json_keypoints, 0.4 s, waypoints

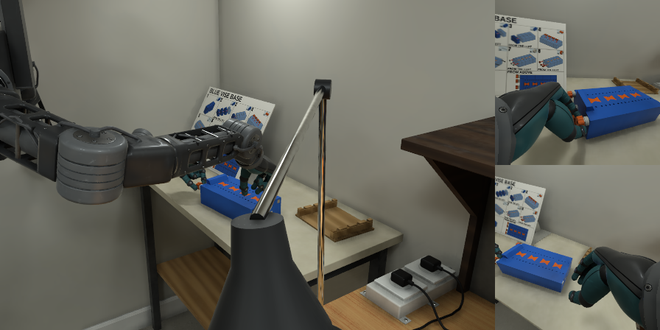R 609 -184 144, -14 35 -93, 93 36 0, 20, tips 15 29 124, 24 64 125, 6 64 125, -10 40 66. L 535 105 54, 34 -54 -77, -91 -40 -12, 8, tips 16 -30 124, 15 -61 125, 7 -44 73, -10 -41 65. Base. Camera 271 -1178 595, 29 89 -34, 95 -31 0
{"right": {"points": [625.8, -226.2, 255.4, 590.4, -191.4, 144.3, 628.1, -176.8, 144.2], "thumb": [15.0, 28.9, 124.0], "index": [23.7, 64.4, 124.9], "middle": [6.4, 64.3, 124.8], "ring": [-10.2, 40.3, 65.8]}, "left": {"points": [493.9, 170.0, 145.8, 522.3, 98.9, 52.3, 547.8, 110.3, 55.6], "thumb": [15.6, -29.5, 124.1], "index": [15.5, -61.0, 125.0], "middle": [6.6, -44.2, 73.2], "ring": [-9.9, -40.7, 65.0]}, "base": [0.0, 0.0, 0.000]}

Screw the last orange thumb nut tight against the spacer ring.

{"right": {"points": [625.8, -226.2, 255.4, 590.4, -191.5, 144.3, 628.3, -176.7, 144.3], "thumb": [15.1, 28.9, 124.0], "middle": [6.4, 64.5, 124.9], "ring": [-10.2, 40.2, 65.9]}, "left": {"points": [453.6, 152.4, 129.8, 525.2, 100.0, 48.4, 540.2, 106.8, 59.8], "thumb": [15.7, -37.2, 121.8], "index": [16.7, -54.8, 123.1], "middle": [6.7, -44.3, 70.0], "ring": [-9.9, -40.7, 61.7]}, "base": [0.1, 0.1, 0.000]}
